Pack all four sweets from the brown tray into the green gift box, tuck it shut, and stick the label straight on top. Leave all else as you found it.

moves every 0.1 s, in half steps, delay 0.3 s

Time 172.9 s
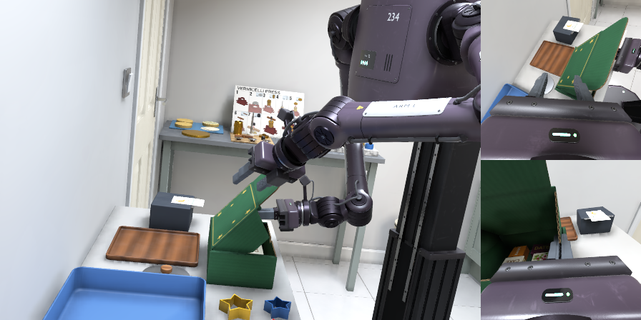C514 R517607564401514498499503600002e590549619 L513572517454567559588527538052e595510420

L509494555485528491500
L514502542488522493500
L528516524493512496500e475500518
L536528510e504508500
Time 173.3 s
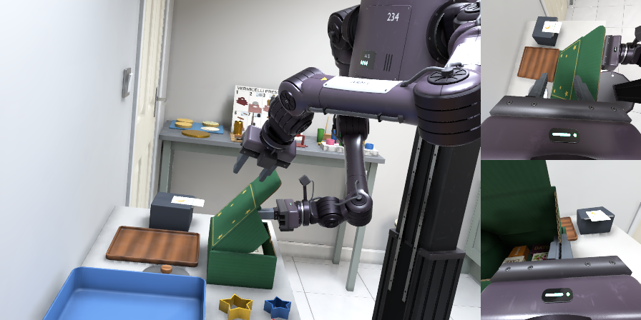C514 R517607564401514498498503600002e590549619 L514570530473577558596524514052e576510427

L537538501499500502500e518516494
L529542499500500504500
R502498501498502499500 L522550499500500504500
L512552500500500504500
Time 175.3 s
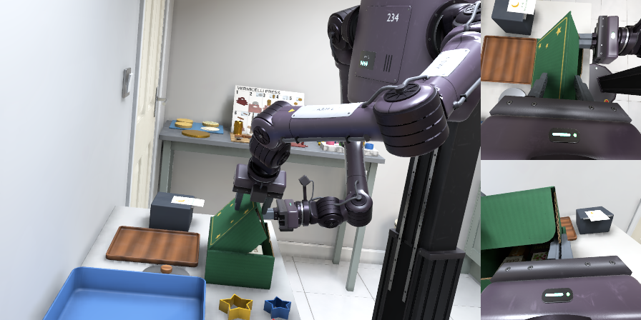C514 R517607564401514499499503600002e590549619 L518593535493582557600506505053e567517438

hold
hold
hold
R503498499499498502522
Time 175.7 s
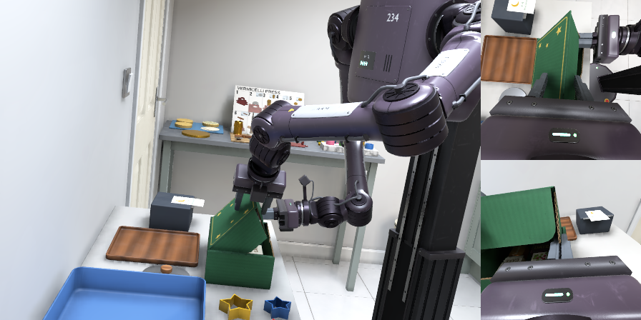C514 R517607564401514499499503600002e590549619 L518593535493582557600506505053e567517438

hold
hold
R503498499497500501500
hold
hold
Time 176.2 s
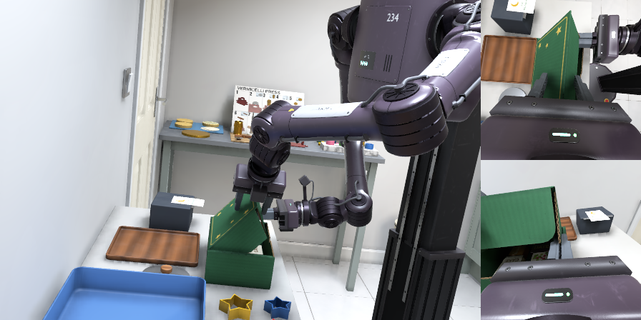C514 R517607564401514499499502600002e590549619 L518593535493582557600506505053e567517438

hold
hold
R511498502
R533494504e533490499
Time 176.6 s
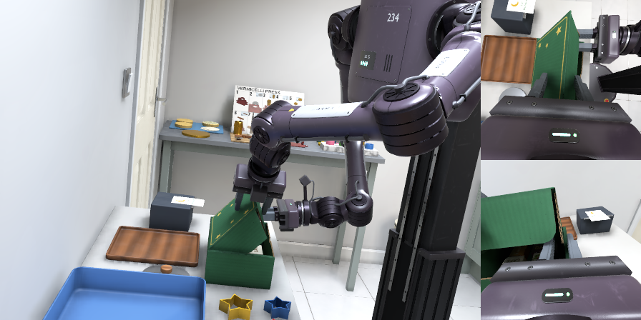C514 R517607564401514499499504600024e590549619 L518593535493582557600506505053e567517438

R548492510502498501500e553480502
R544492524508498502500e546478514
R523494542515496502500e533476527
R491496565526492504500e522470541
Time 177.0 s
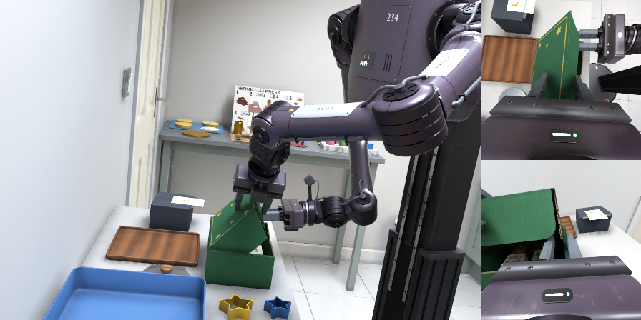C514 R522606564401514498499503600024e593548619 L518593535493582557600506504053e567517438

R470496584532490505500e515466549 L501504498501498503500
R462498594534490506500e510466548 L504510498499498509500
R461498586534490506500e495472546 L508516498499500513500
R463498583534490506500 L513520498499500521500
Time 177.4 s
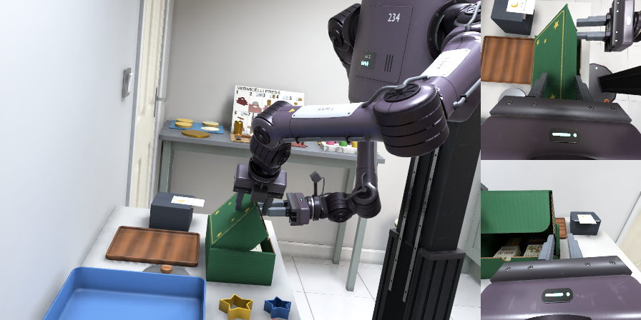C514 R524605575401512495494488599025e601542625 L518593535492582557600506505053e567517439

R462498582534488506500 L514522499499498525500
R462498582535488505500 L513524498499498525500
R463498583535490505500 L513524498499500525500
R463500583534490506500 L511524497499500525500
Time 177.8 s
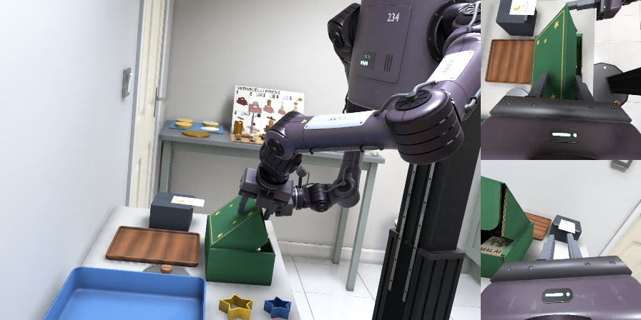C514 R515605594401509489487463592024e600536636 L520596535482580557598519505053e572519436

R464500581534490506500 L511522497500500523500e529512492
R465500580534490506500 L509522496500498523500e525510494
R467500573535490505500 L508520495499498521500
R472500558535490505500 L505514496500500516500
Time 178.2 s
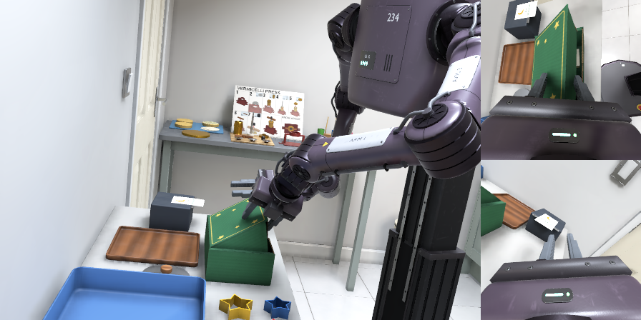C514 R506605613402508483482439577024e592530645 L523601535467576556593537504053e579523433

R474502538534490506500 L505510496501500510500
R482506515532490505500
R489510491533490504500 L502502497
R495512466535490505500
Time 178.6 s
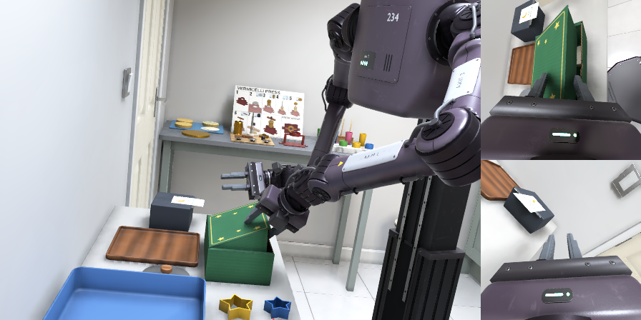C514 R498605628403509477479420557024e585527651 L524605535457570557587549504053e584525433

R501514444534490506500
R505514423534488506500
R510516410534488506500
R511518409534490506500
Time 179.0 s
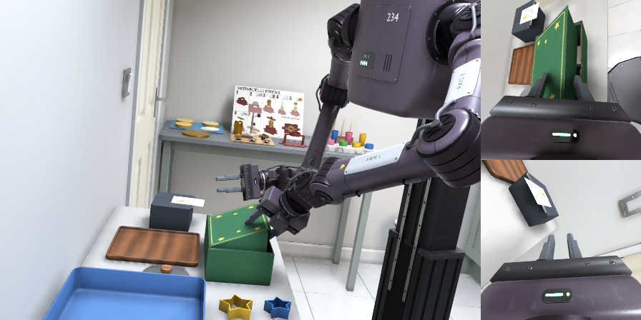C514 R496608624405512472479408532024e581527651 L524605535456570557586550505053e585525433

R503516418528490503500
R482508442518494502500
R473504467509498501500
R485500486
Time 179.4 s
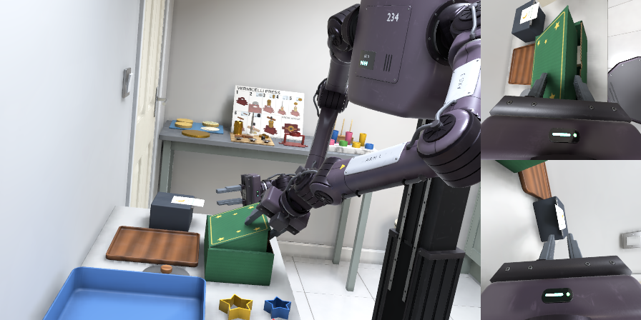C514 R497612605407515468482402507024e579531648 L524605535456570557586550505053e585525433

hold
hold
hold
hold
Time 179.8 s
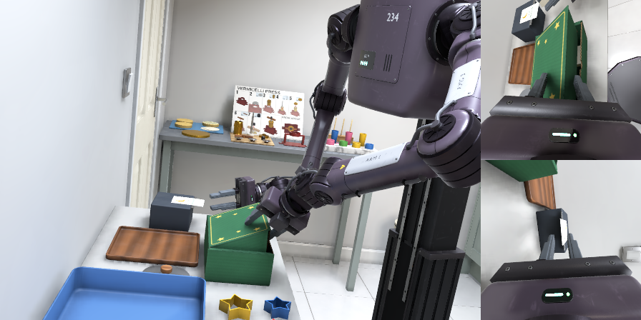C514 R493613599407516467483402500024e576533646 L524605535456570557586550505053e585525433

R489498495 L503500507498498492507
R476498490e482506496 L506502513498496480500
R474500489 L507502519501496472500
R477500491 L508502517501498468500
R481498493 L508500510500498465500
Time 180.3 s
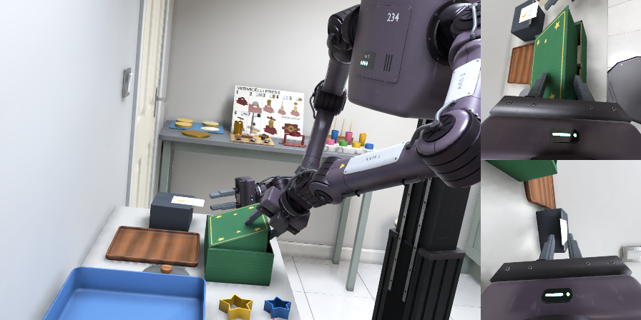C514 R492613599407516467482402500024e576534646 L524605535458571556588548505054e584525433

R483498494 L509500505501500463500
R491498495 L507506500502500462500
L507510500503500464500
L505512499503500472500
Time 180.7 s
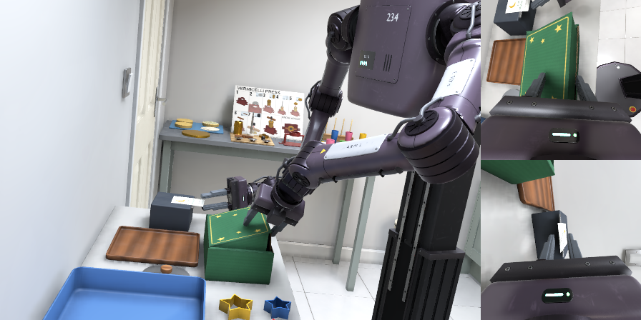C514 R486613596407516467482402500024e572535645 L525606538474579555596527508061e578525437

R503498499 L504514500501500479500
L504518500499500486500
L503520499501500491500
L503512499500500496500
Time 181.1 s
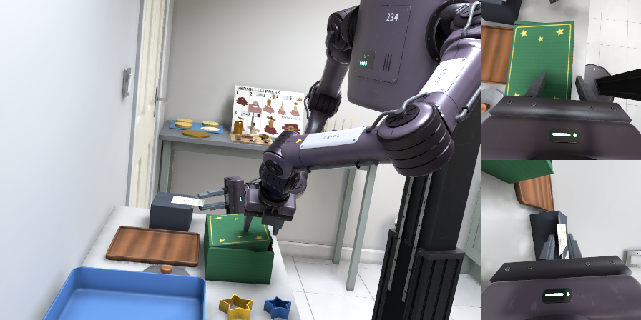C514 R485613596407516467482402500024e572535645 L526607539495582557600501508060e571525441

L503502499
L503490499
L503478499500500504500
L501474498
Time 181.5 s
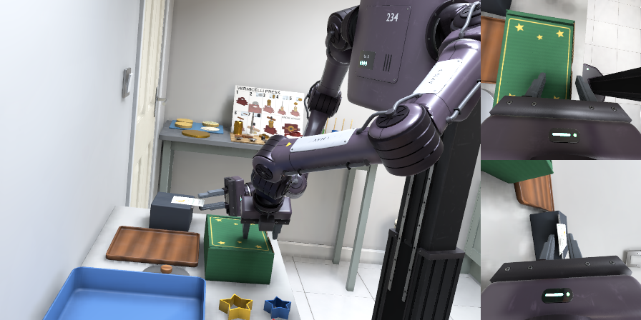C514 R485613596407517467482402500024e572535645 L526611539501582557599493508060e569526444

L503476499500500504500
L503486499
hold
L503498499
